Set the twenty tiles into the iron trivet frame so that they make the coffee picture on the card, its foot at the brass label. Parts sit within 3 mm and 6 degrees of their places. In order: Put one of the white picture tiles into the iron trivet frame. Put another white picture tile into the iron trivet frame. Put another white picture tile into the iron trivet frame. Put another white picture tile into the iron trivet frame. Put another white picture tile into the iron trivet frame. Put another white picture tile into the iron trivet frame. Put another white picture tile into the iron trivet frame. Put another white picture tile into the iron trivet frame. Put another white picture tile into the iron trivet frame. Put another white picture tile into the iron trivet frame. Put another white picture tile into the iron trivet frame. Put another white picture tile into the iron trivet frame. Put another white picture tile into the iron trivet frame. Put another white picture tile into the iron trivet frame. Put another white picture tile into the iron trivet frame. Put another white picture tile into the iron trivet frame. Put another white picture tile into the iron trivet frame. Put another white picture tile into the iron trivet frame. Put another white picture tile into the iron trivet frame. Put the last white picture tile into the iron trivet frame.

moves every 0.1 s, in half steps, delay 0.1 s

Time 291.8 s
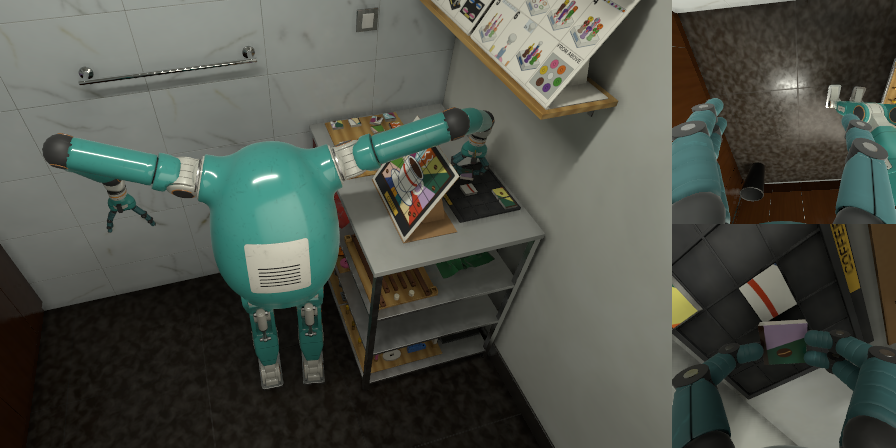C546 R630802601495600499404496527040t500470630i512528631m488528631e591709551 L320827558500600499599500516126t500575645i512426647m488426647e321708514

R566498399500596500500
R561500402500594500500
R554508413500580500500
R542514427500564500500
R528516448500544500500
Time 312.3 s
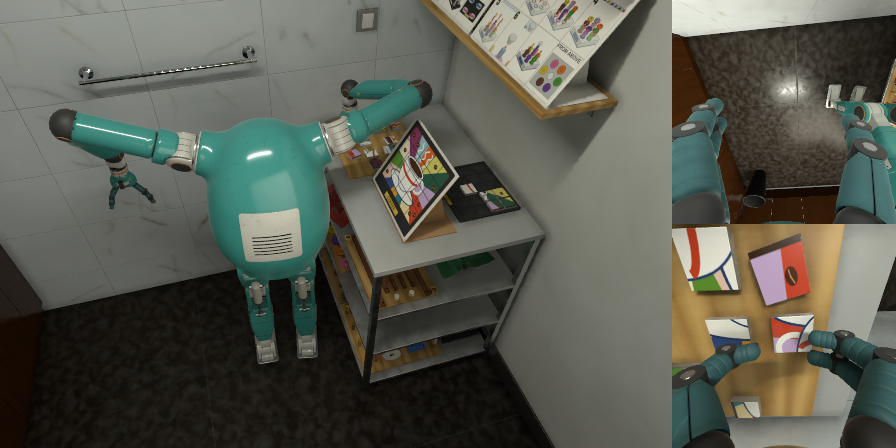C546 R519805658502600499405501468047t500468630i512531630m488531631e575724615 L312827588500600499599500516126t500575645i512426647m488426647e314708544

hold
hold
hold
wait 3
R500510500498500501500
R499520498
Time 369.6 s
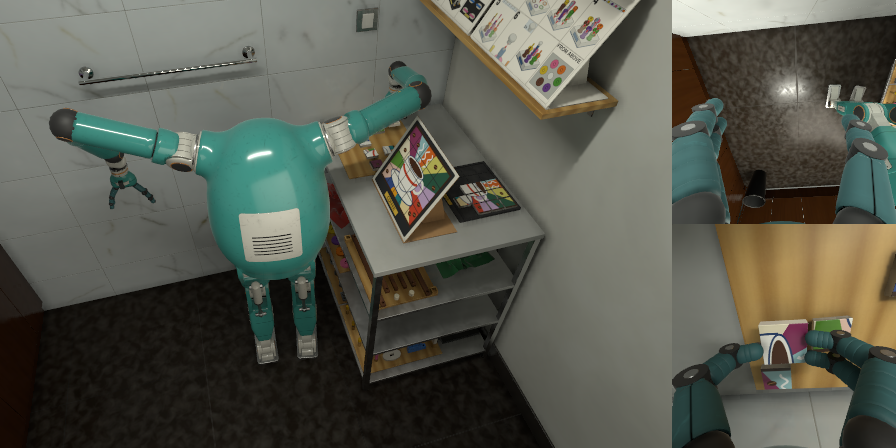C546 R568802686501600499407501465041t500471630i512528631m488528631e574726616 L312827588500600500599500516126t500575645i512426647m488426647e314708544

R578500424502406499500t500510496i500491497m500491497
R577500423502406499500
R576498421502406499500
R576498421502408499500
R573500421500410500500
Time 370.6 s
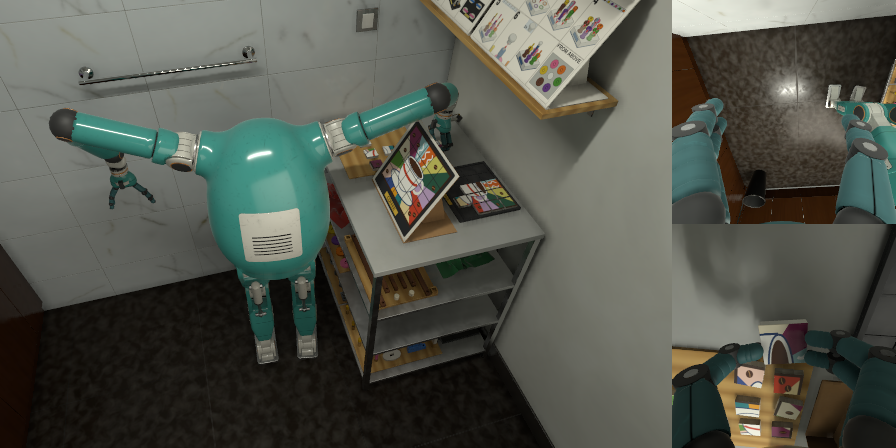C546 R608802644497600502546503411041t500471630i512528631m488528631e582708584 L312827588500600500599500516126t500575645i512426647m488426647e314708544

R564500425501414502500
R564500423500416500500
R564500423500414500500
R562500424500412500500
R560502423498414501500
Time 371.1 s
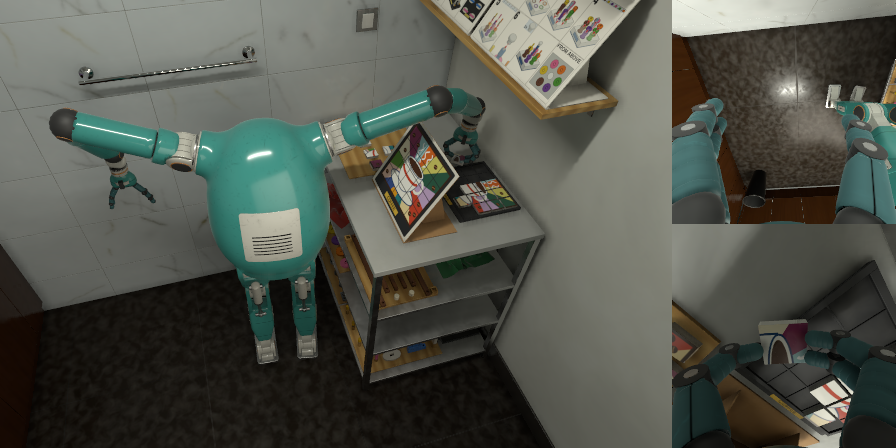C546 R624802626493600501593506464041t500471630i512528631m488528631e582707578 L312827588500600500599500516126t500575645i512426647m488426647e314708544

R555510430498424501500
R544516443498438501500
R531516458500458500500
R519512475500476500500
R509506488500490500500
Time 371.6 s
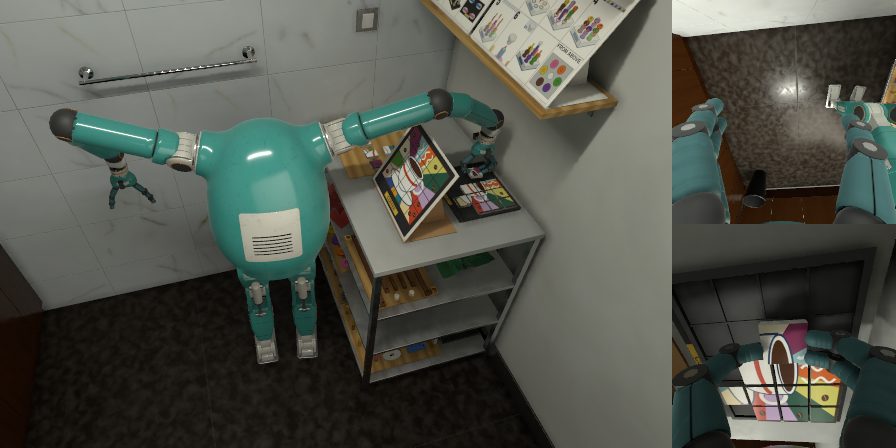C546 R638805609492600497596508526041t500471630i512528631m488528631e583711580 L312827588500600500599500516126t500575645i512426647m488426647e314708544

hold
Rt500511495
hold
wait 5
Re503506490
hold
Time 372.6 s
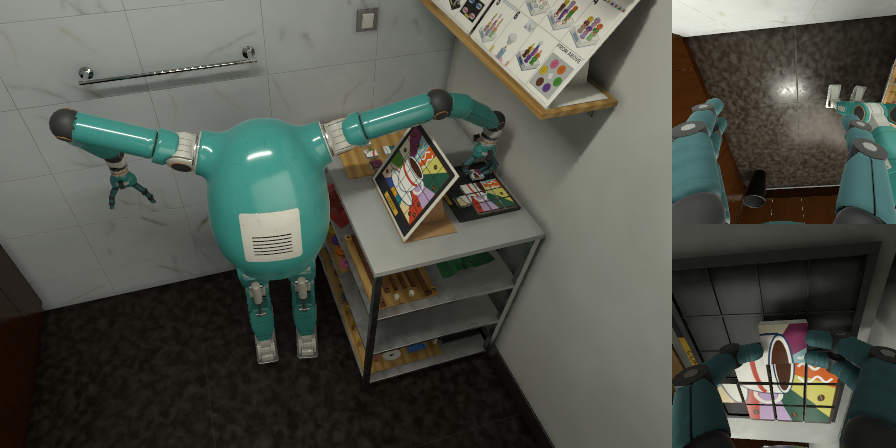C546 R638805608492600497595508529041t500471630i512528631m488528631e584711581 L312827588500600499599500516126t500575645i512426647m488426647e314708544

Re503506490
hold
Re503506488
hold
Re503510485
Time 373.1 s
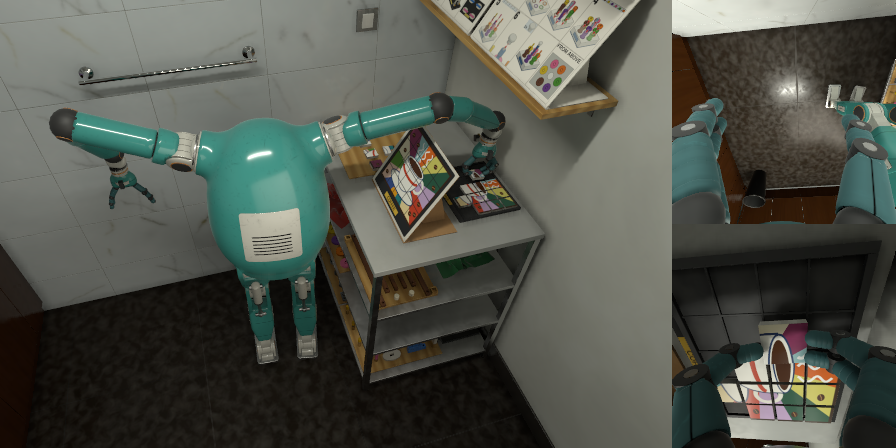C546 R638805608492600497595508529041t500471630i512528631m488528631e584713578 L312827589500600500599500516126t500575645i512426647m488426647e314708544

hold
Re503512485
hold
R500500500
hold
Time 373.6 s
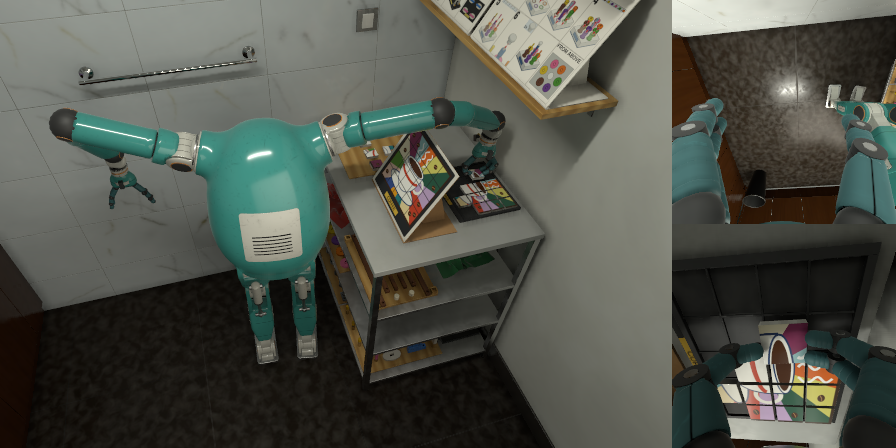C546 R638805608492600497595508529041t500471630i512528631m488528631e585715574 L312827588500600500599500516126t500575645i512426647m488426647e314708544

hold
R500510500502500499500
R500518500
R500518500502498499500
R500512500
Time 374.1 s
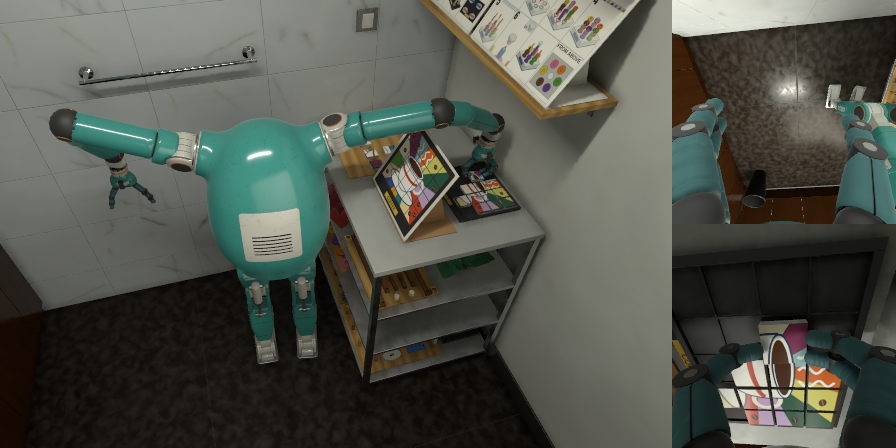C546 R638808608493600497595508529041t500471630i512528631m488528631e585716575 L312827588500600499599500516126t500575645i512426647m488426647e314708544

R500508500
R503506500e499498518
hold
hold
hold
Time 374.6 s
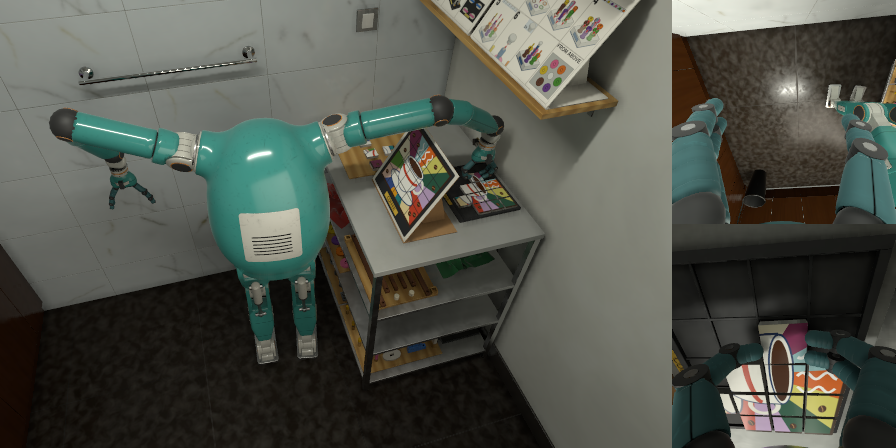C546 R639810608493600497595507529041t500471630i512528631m488528631e585716578 L312827588500600499599500516126t500575645i512426647m488426647e314708544

hold
hold
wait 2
R498496501
R498492501502500499500
hold
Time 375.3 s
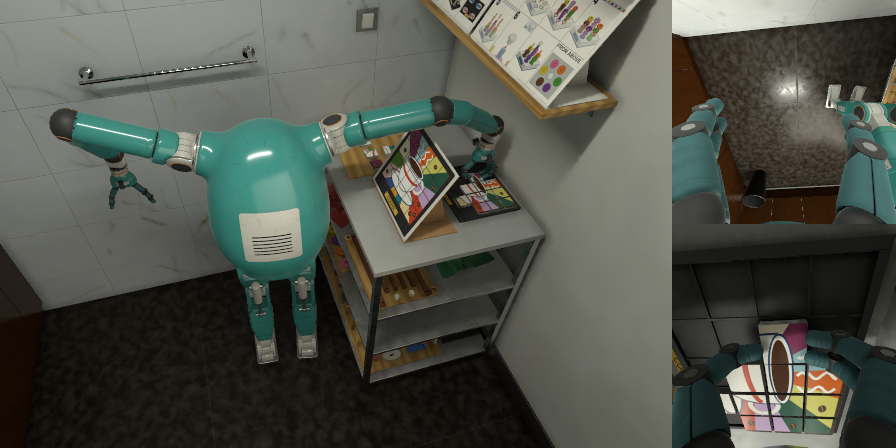C546 R639810608493600498595507530041t500471630i512528631m488528631e585715578 L312827588500600500599500516126t500575645i512426647m488426647e314708544

R497500500
R500504500
R503506500e499498511
Re499496516
hold
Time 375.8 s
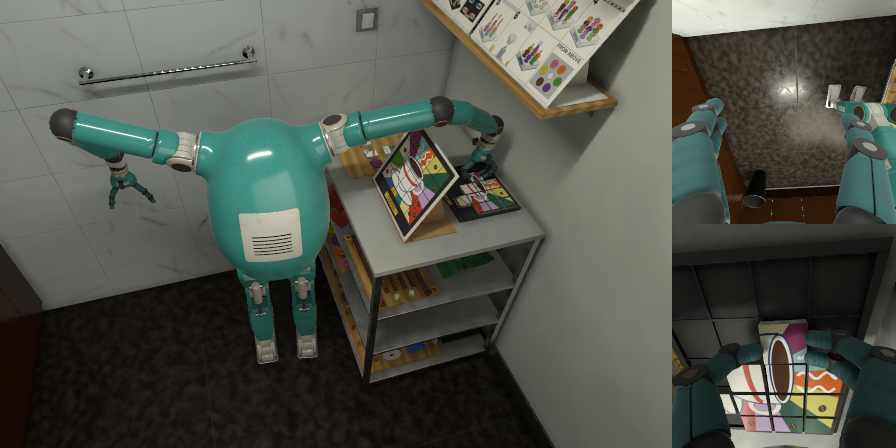C546 R638810608494600498595506530041t500471630i512528631m488528631e585715577 L312827588500600500599500516126t500575645i512426647m488426647e314708544

hold
hold
Rt500509496i500494499m500494499
Rt500503499i500498500m500498500
Rt500499500i500501500m500501500
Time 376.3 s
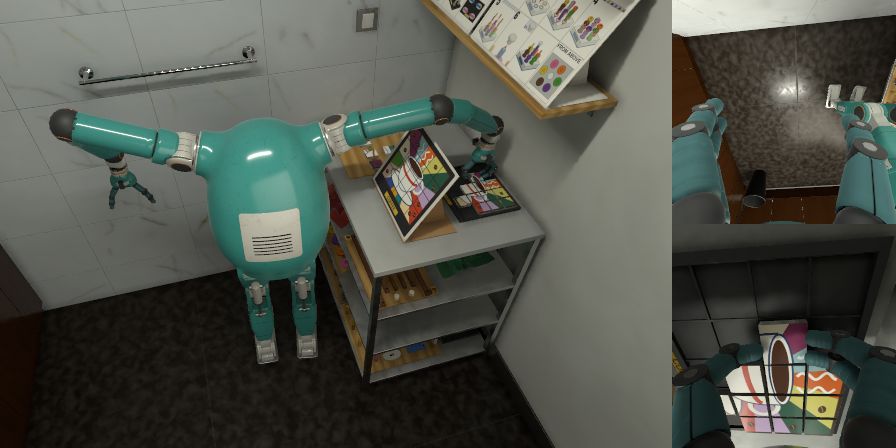C546 R639810608494600498595506530041t500471630i512528631m488528631e585715578 L312827588500600499599500516126t500575645i512426647m488426647e314708544

Rt500497500i500502500m500502500
Rt500496500i500503500m500503500
hold
Rt500499500
hold
R500498500
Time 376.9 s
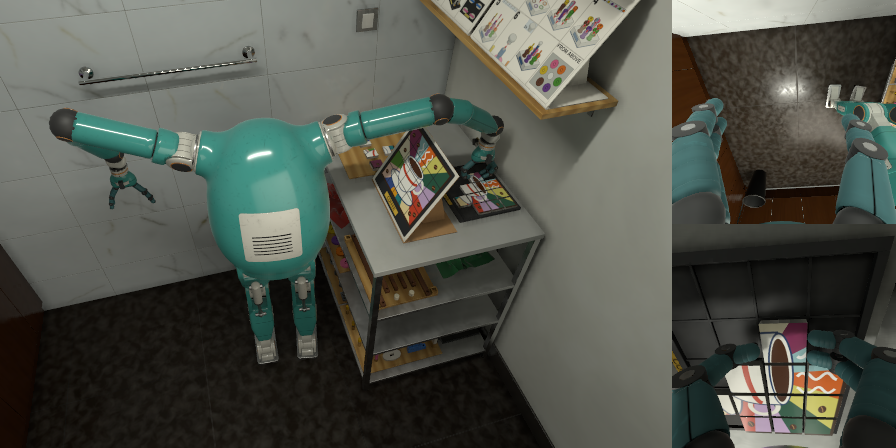C546 R639810608494600498595506529047t500467630i512531631m488531631e585715578 L312827588500600499599500516126t500575645i512426647m488426647e314708544

R500488500
R498478501500502500500
R493472513502510499500
R483472531502522499500
R469478552500542500500
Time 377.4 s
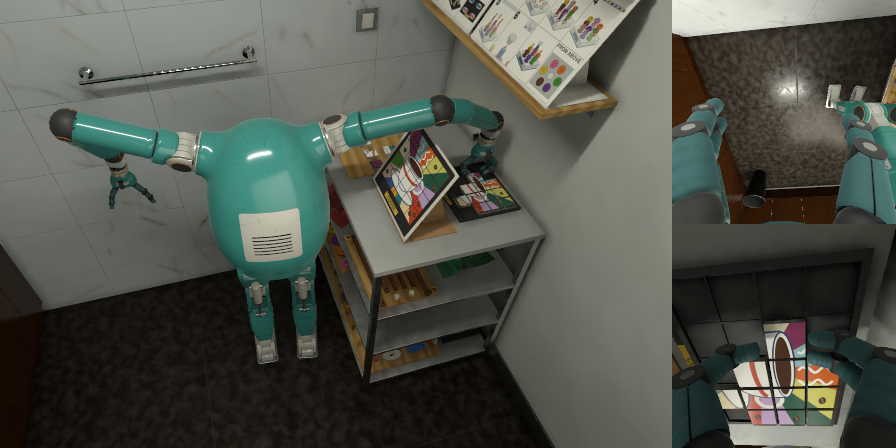C546 R637805610494600499597506524047t500467630i512531631m488531631e584713575 L312827588500600500599500516126t500575645i512426647m488426647e314708544

R458486573500560500500
R447492592499574498500e495486529
R439498601499584498500e493486541
R434502601500590500500
R434500601500590500500
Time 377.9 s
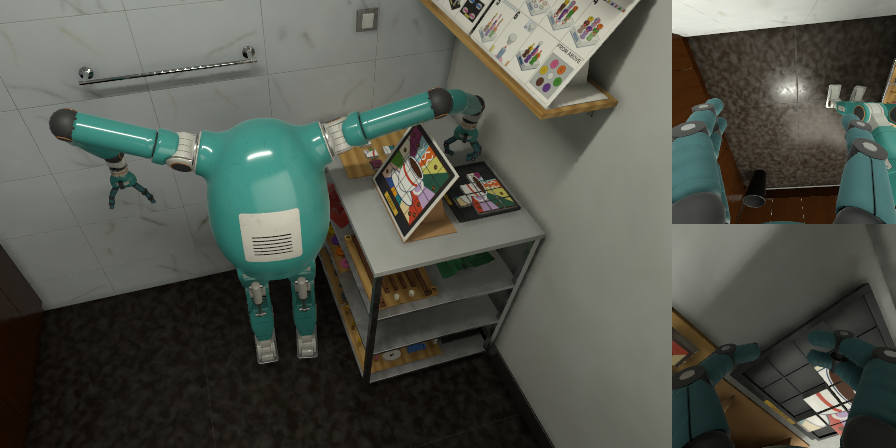C546 R626802629496600500595504470047t500467630i512531631m488531631e583710580 L312827588500600499599500516126t500575645i512426647m488426647e314708544

R433500600500588500500
R433500597500588500500
R432500598500590500500
R429500601500590500500
R427500602500592500500
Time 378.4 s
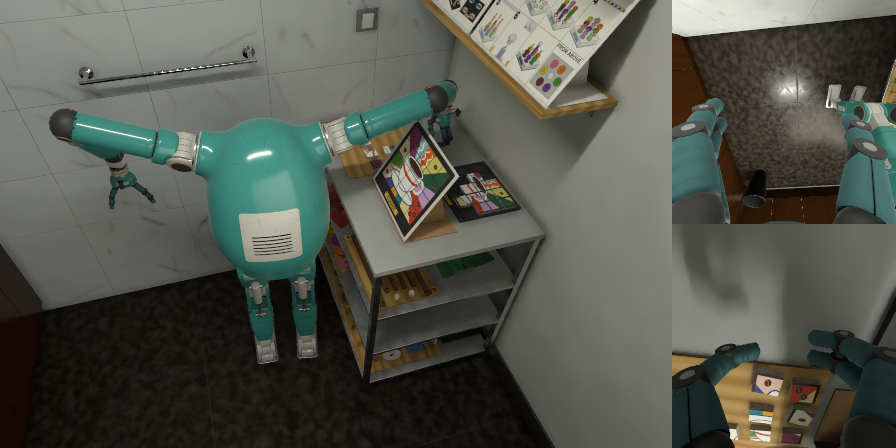C546 R606802659499600501534501406047t500467630i512531631m488531631e583714591 L312827588500600499599500516126t500575645i512426647m488426647e314708544

R426500600498594501500
R423500603498596501500
R422500601498596501500e462526588
R419500601500598500500
R417498602500598500500
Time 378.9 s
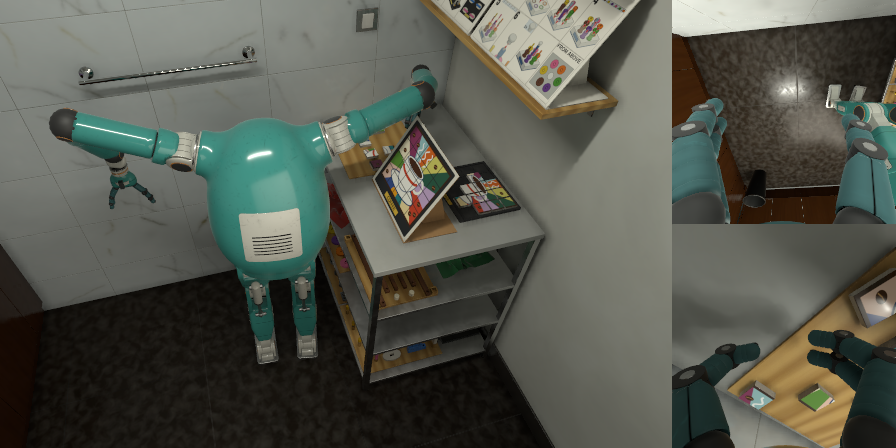C546 R587803683500600499458500409047t500467630i512531631m488531631e576723612 L312827588500600499599500516126t500575645i512426647m488426647e314708544

R421506594498590501500
R431514581500576500500
R447518562500558500500
R465518540500538500500
R480514523500520500500
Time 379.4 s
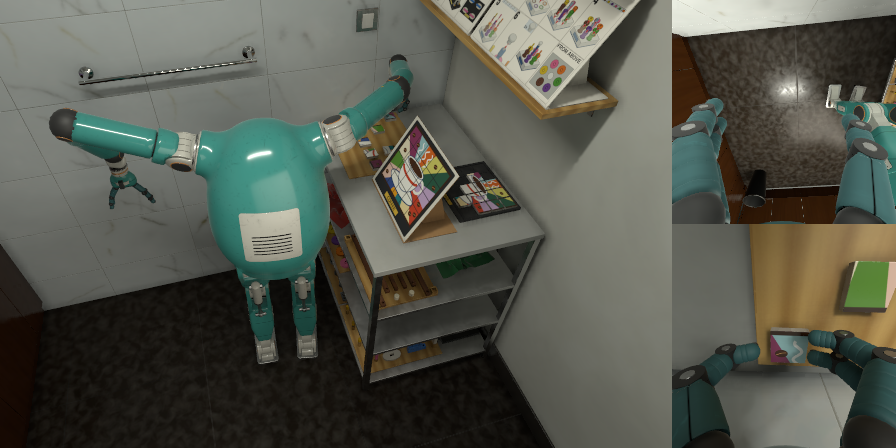C546 R567804706500600498407500462047t500467630i512531631m488531631e559731634 L312827588500600499599500516126t500575645i512426647m488426647e314708544

R492508509
R498502501502502499500
R502500499
hold
hold
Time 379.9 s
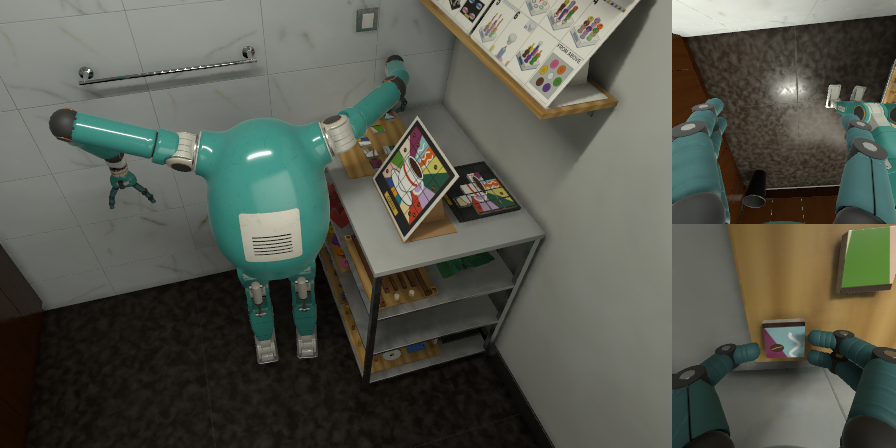C546 R565806709501600499404500472047t500467630i512531631m488531631e556733637 L312827588500600500599500516126t500575645i512426647m488426647e314708544

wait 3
R498510504
R498520507500500503500
R498522504
R501516502
hold
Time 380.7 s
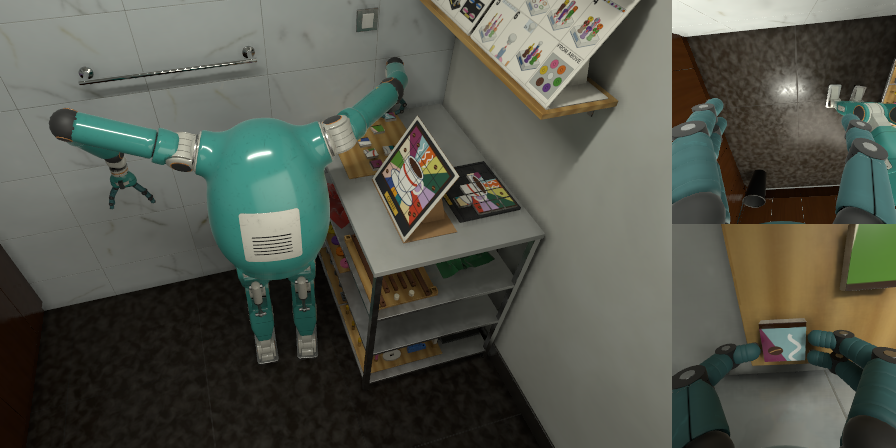C546 R564809710500600498404499471047t500467630i512531631m488531631e554735638 L312827588500600499599500516126t500575645i512426647m488426647e314708544

R500502500
hold
hold
R500500500t500507500i500493500m500493500
Rt500500501i500501500m500501500
Rt500504499i500496499m500496499
